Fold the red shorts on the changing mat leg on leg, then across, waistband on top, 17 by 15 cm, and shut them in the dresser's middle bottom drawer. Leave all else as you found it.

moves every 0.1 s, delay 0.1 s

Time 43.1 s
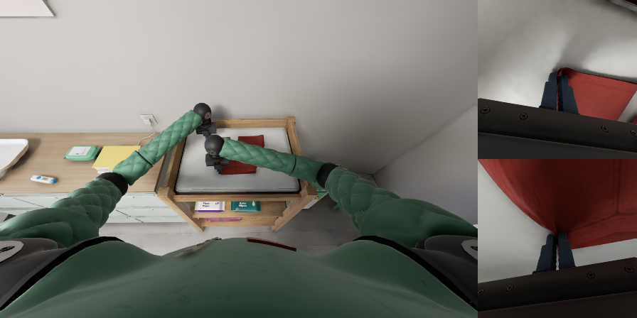C557 R471689354500600500600500505006e592647320 L452690407500600500600500505004e373643309 E500556

L501501499
R502502498
hold
hold
R502499498499500499500 L501496499501501500500
R502496498 L501491499
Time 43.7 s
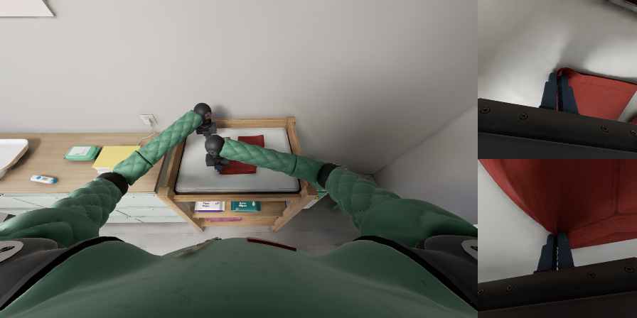C557 R471689354500600500600500505004e592647320 L452689407500600500600500505004e373643309 E500556

R502493499 L502485499
R502490499 L503481499
R503488498 L504478499
R504487498 L506476499
R505486499500500501500 L509474499500500502500
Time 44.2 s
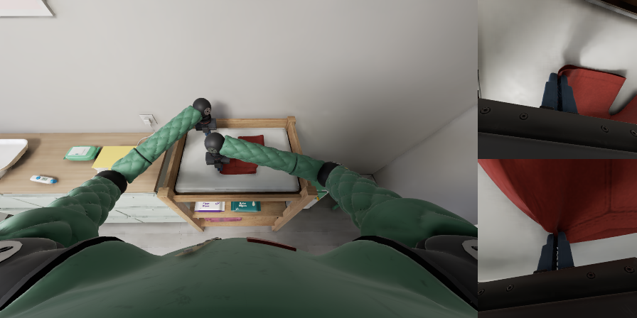C557 R472685354500600500600500505004e592646320 L453681407500600501600500504003e372642310 E500556

R507486500500500503500 L512474500500500504500
R508485500500500505500 L515474500500500505500e511487523
R509485499499500507500 L517473500500500506500e506475530
R511486499499500507500 L518475500499500507500e503466534
R512487500500500507500 L520476500499500507500e505462536
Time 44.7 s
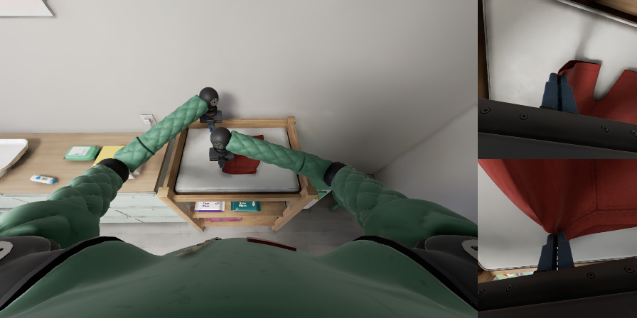C557 R476678354492600499600508505004e598645319 L460667407491600501600509504003e374635319 E500556

R513489499500500506500 L523478500500500506500e509463535
R514489499500500506500 L525479500500500506500e513463535
R515489499499500506500 L526481500499500506500e517463535
R515490500499500507500 L527483500499500506500e521462534
R516492500500500507500 L529486500500500506500e525463533
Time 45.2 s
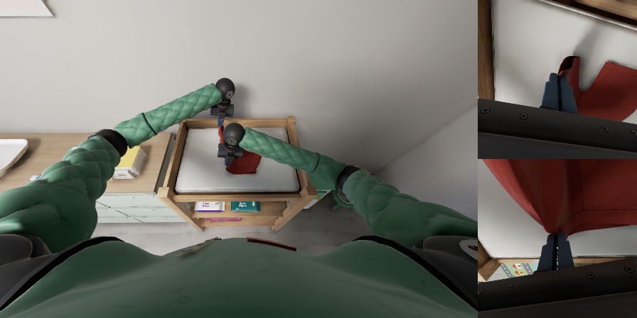C557 R483672354480598498598520504004e609644314 L473657407479598500598521504003e378614337 E500556

R516493500500500507500 L530488500500500506500e529463532
R517495500499500506500 L530490500499500506500e532464530
R517495500500500506500 L531492501499500506500e536463529
R517497499500500507500 L531496500500500506500e539464527
R517498499500500507500 L531497500500500506500e541466524
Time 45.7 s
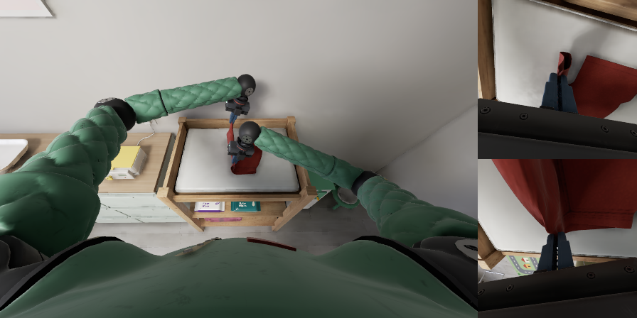C557 R491670354468595498595532504004e620642307 L489653408467595499594533504003e391594353 E500556

R516499500500500506500 L530499500500500506500e543468521
R516500500499500506500 L529502500500500506500e547470519
R516502500499501507500 L529505501500500506500e551477516
R514503499500500507500 L527507501500499506500e548492510
R514504499500500506500 L526510500499500506500e546505505
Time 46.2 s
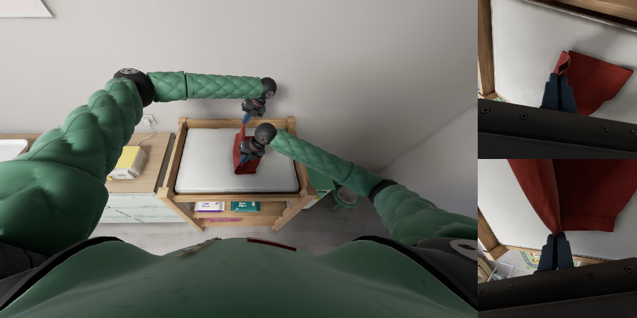C557 R500670355456590498590544503004e632641297 L505655409456590499590544504003e412576363 E500556

R513505500500500506500 L525511500499500506500e548502504
R511506500500500506500 L522512500500500506500e546495503
R510506500500500506500 L520513500501500505500e546500502
R509507499500500506500 L518514500500500505500
R508506499500500505500 L515514500500500505500
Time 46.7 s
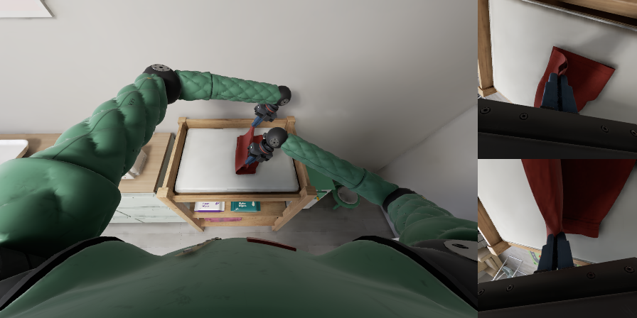C557 R507674355447585497585553504004e640640287 L517661409447584498584554504003e434574365 E500556

R507506499499500504500 L512514499500501504500
R504506499499500504500 L510513499500501503500
R502505500500500504500 L507511499500500503500
R502503499 L505508499501500503500
R501501499500500501500
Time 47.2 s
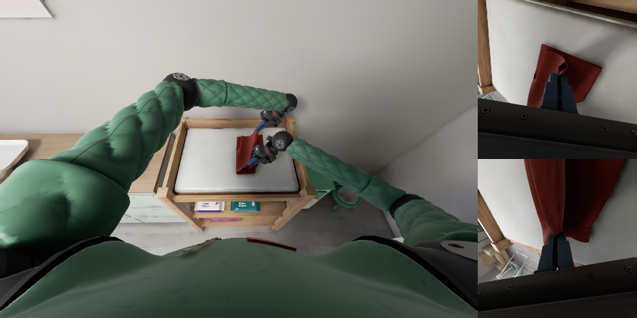C557 R510678355440580497580560503004e643639281 L523670410440580498580561504003e447579364 E500556

hold
hold
hold
L499499499
hold
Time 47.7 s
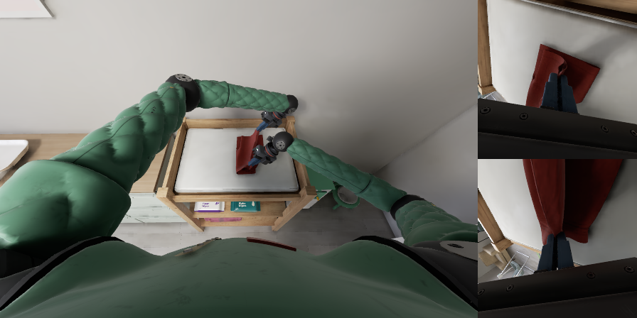C557 R510678356440580497580560503004e643639281 L524671410439579498579561504003e449580363 E500556

R498499498 L498499499
L497499499
hold
hold
hold
R497496499 L496493499499500498500
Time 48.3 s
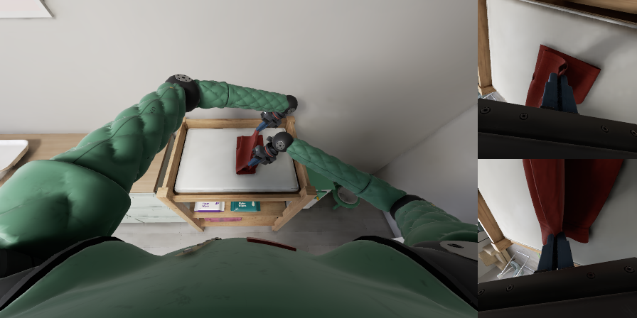C557 R510678355440580497580560503004e643640281 L524671410439579498579561504003e448580363 E500556

R496494499501501498500 L493489498499499497500
R494494499501501496500 L490486499499499496500
R493493498500500495500 L488485499500500495500e488493503
R493492498500500495500 L486484498500500495500
R492492499501500494500 L485484498500500494500
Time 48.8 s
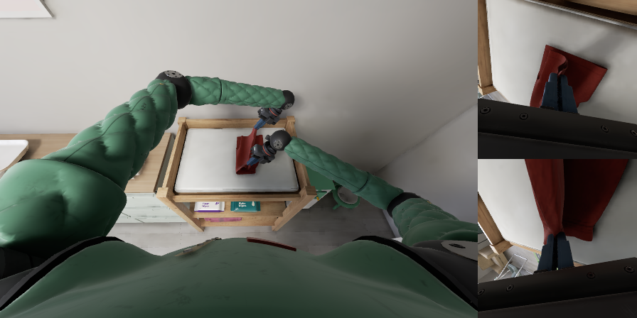C557 R508676355444583498582556503004e641640284 L520666410444582497582557504003e440577365 E500556

R491493498500500494500 L484484498500500494500
R490493498500499493500 L482484498501500493500
R489493498501499493500 L480485498501500493500
R488493498500500493500 L478487498500500493500
R489493498500500492500 L478488497500500493500e471496497
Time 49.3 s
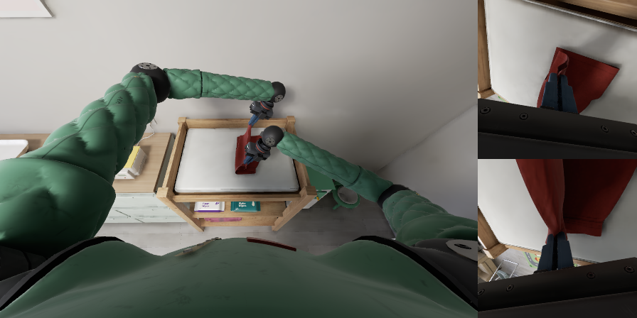C557 R504673355454589498588547504004e636640292 L511658409454589498589546504003e423572365 E500556

R488494498500500492500 L477488497500499493500e470495496
R488495498501500493500 L477489498500499493500
R488495498501500493500 L477490498500500493500
R489495498501500493500 L478491498501500493500
R489496498500500494500 L479493498501500494500
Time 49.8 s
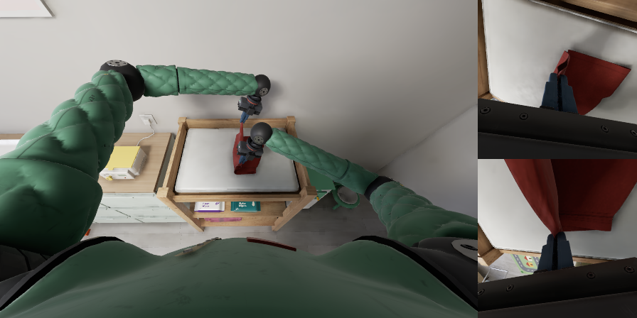C557 R499670355466594499594534504004e628640301 L500653409466594498594534504003e405570363 E500556

R490497499500500495500 L481494498500500495500
R492497499500500495500 L485495498500500496500
R495498498 L491497498
hold
hold
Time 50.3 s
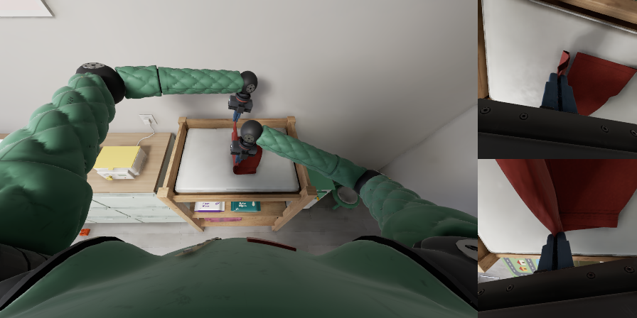C557 R495669355474597499597526504004e622641307 L492651408474597499596526504003e393570359 E500556

hold
hold
hold
L499498499
hold
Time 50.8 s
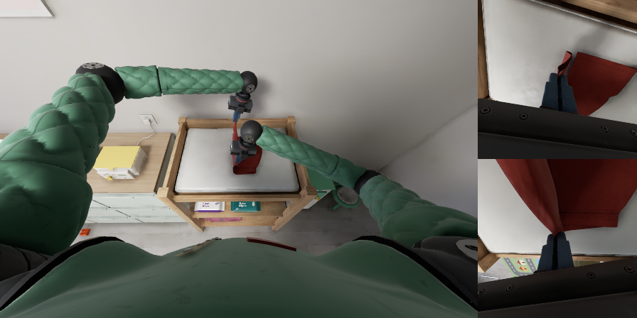C557 R494669355474597499596526504004e622641307 L492651408474597498596526504003e392570359 E500556

hold
hold
R500500499500500501500 L501501499
R501501499 L503505499
R502502499500500502500 L504507498500500502500
R502502499500500502500 L504507499e515505504
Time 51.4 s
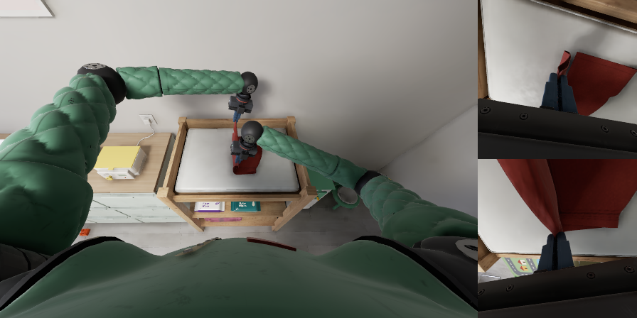C557 R495670355473596499596527504004e623641306 L492652408474597498596526504003e393570359 E500556

R503502499500500502500 L505508499500500502500e518505505
R504502499500500503500 L506508499500500503500
R504503499500500504500 L508508499500500504500
R504504499500500504500 L510509499500500504500
R505504499500500504500 L511510499500500504500
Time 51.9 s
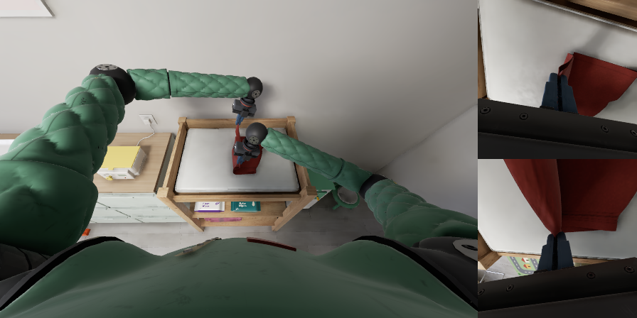C557 R497672355468595498594533504004e626641302 L496657408468595498595532504003e401572361 E500556

R506504500500500505500 L512510499500501505500
R507504500500500505500 L512510500500501506500
R506504499500500506500e511498491 L514510500500500506500
R507505499500500506500 L514510500500500506500
R507504500500500506500 L514511500500500506500
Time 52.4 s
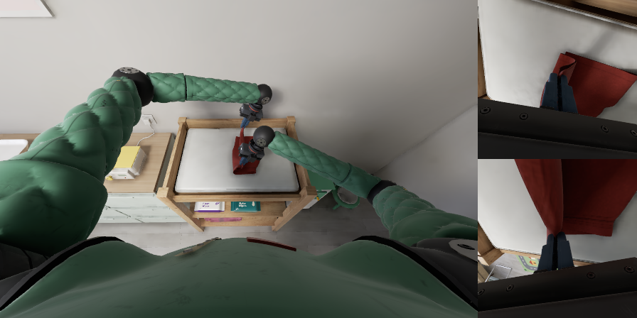C557 R500674355459591498591541504004e632641295 L503664409459591498591541504003e413575363 E500556

R507504499500500506500 L515511499500500506500e536508502
R507505499500500506500 L515511499500500506500
R507505499500500507500 L515511500500500506500
R507505500500500507500 L514512499500500506500
R507504500500500506500 L514511499500500506500
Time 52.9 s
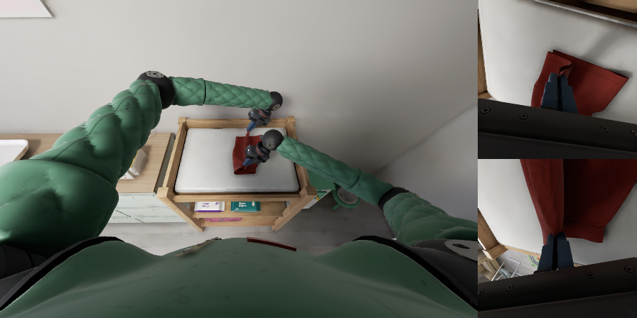C557 R504678355448585498585552504004e638641288 L511671409448586497586552504003e430579364 E500556

R505504499500500506500 L514510500500500506500
R505504499500500506500 L513510500500500506500
R505503500499500506500 L512509499500500506500
R505504499499500506500 L511508499500501506500
R504503499500500506500 L511508500500501505500
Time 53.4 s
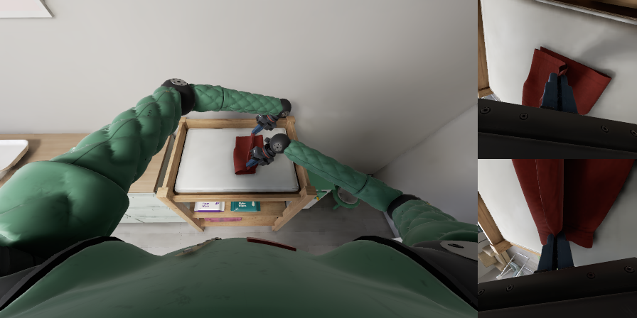C557 R508681356439579497579561504004e642641281 L519677409439579496579562504003e445584363 E500556

R503502499500500505500 L509507499500500504500
R503503499500500504500 L508507499500500504500
R503502499500500504500 L507506499500500503500e531508493
R503502499500500503500 L507504499501500503500
R502502499500500503500 L506503500501500503500
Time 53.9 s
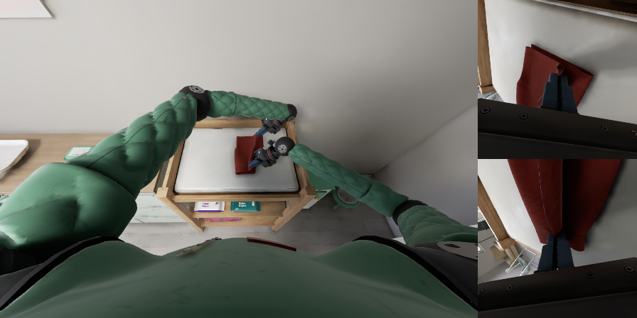C557 R510683356432573497573568504004e644641276 L524682410432573496573568503003e458588360 E500556

R501501499500500502500 L505504499500501502500
R500500498 L502501499
L500499498500500500500
hold
hold
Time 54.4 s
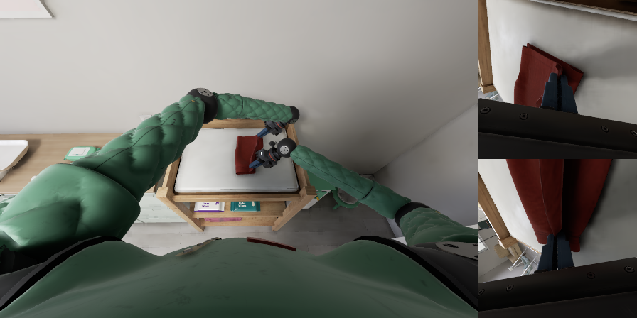C557 R511684356430571497571571503004e645641275 L526684410430571497571570503003e463589358 E500556

hold
R499498499500500501510 L499498499500500500511
R499498499499500501518 L499498499500500501519
R500497499 L500497499
R500497499500500500504 L500497499500500500521
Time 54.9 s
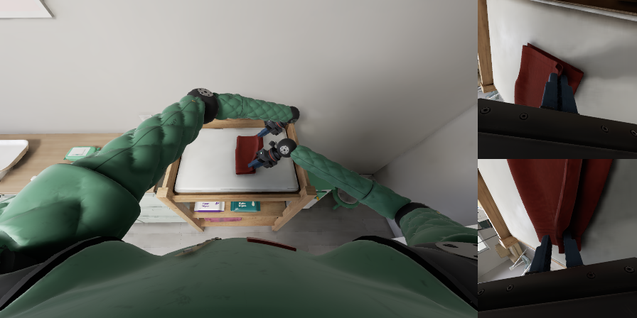C557 R511684356429570497570571503022e645641274 L527684410429571497571571503004e463589358 E500556

R500497499 L500497499
R501498499 L501498498
R503498499 L503498498
R506498499 L505498499
R508498500 L507497499
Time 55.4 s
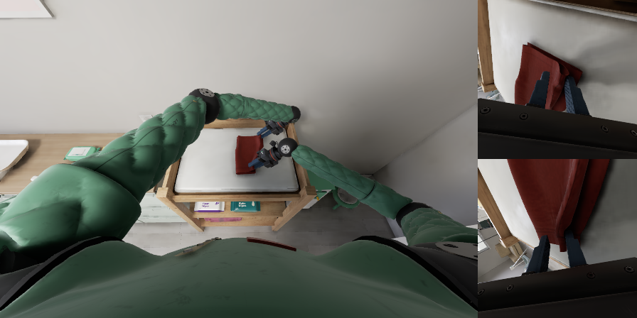C557 R512683356429570497570571503026e646640274 L528683410429571497571571503025e465589358 E500556

R509498500 L509497499
R510497499 L510497499
R510497499 L510497499
R510496500 L509495499
R509494500500500500503 L509494499501500500503
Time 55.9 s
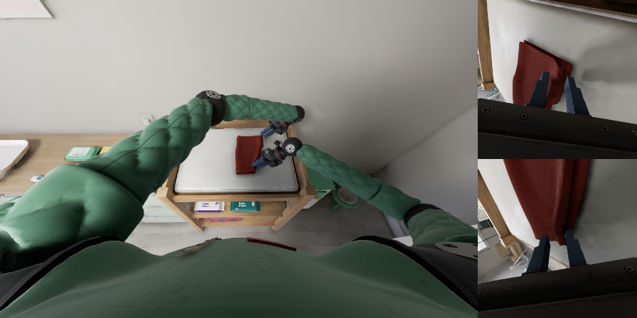C557 R518683356429570497570571503026e649638272 L533682410429571496571571503025e470590356 E500556

R509492499 L509492499
R508490499500500499506 L508490499500500500506
R507488500 L507487500
R506487500 L505486499
R503491499 L502490498
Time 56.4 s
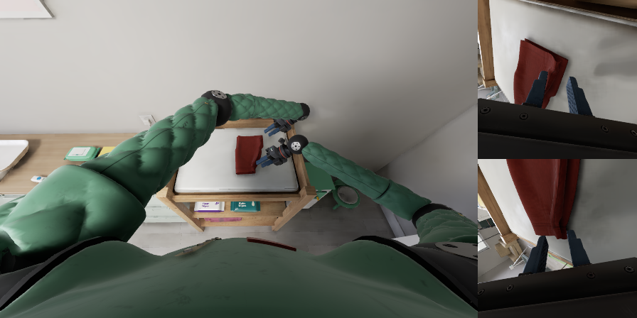C557 R523678356429571497571571503032e653634271 L538678411429571497570571503031e475589355 E500556

hold
hold
hold
R499498499501498499500 L487496498501498498503e495498502
R500497498501496497500 L475493498502496496500
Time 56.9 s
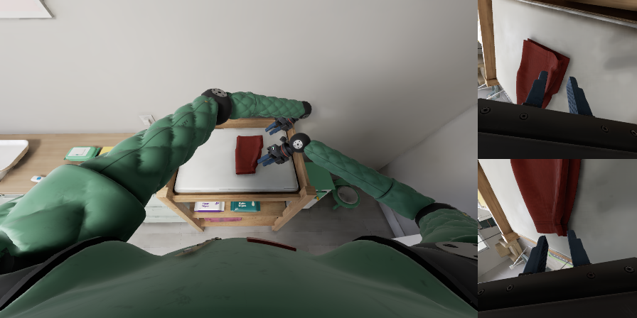C557 R524677356429571496571571503032e654633271 L539676410429571497571571503031e475588355 E500556

R499496498501496496500 L466491499502494494500
R499496498501496496500 L466492497501494494500e465496509
R499496498502496496500 L466492497501494495500e469486508
R501496498502495496503 L468490497502494495504e471484508
R502496498501495496500 L467490496502494494500e464490506
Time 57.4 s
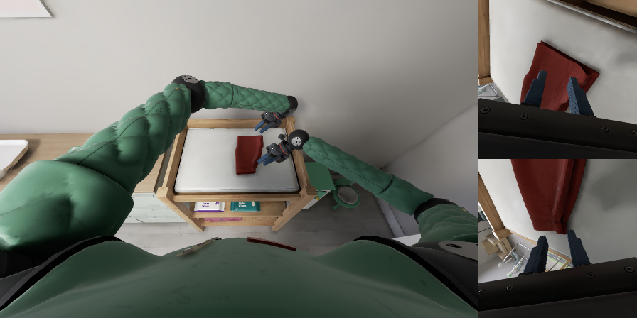C557 R525675356435576493575565511032e654631274 L522672410437578492577563513039e453581362 E500556

R501497498501495495500 L466491495502494494500e460496503
R499496498501495495500 L463491495502493493500e458498502
R499497498501495495500 L464492495502493493503e460498500
R500497498502495495500 L465491494501493494500e462499498
R501497498502495495500 L467491493501493494500e462500496
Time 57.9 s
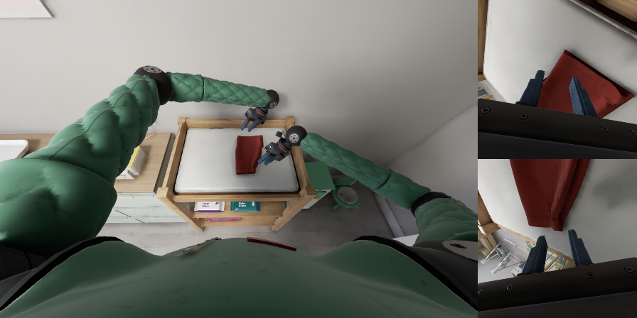C557 R525674355443581489579558519035e653630279 L504668408449585489581552525041e427575365 E500556

R501497498501495495500 L467492492502493493500e461501495
R500497498501495495503 L468493492503493493504e460500493
R500497498502494495500 L469493491502493493500e461502491
R500498497502494495500 L471494489502493493500e463502490
R500498498502494495500 L472495488502492493500
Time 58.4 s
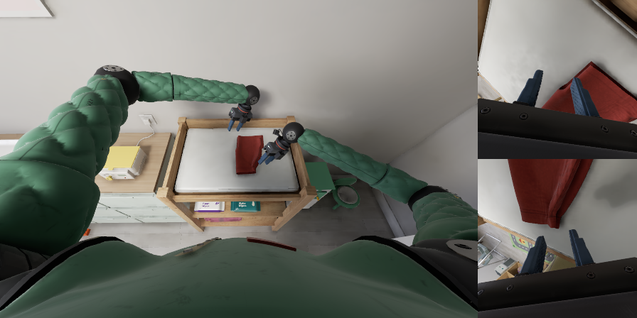C557 R526673355452586486581550529038e652628284 L487665404462591486583540538045e401573362 E500556

R500498498501494494500 L474495487502492493503
R500498497501494494500 L478496485502493493500
R500498498502494495500 L480497484502493493500
R501499498502494495503 L482498483503492493500
R501499498502494495500 L484499482505491495504
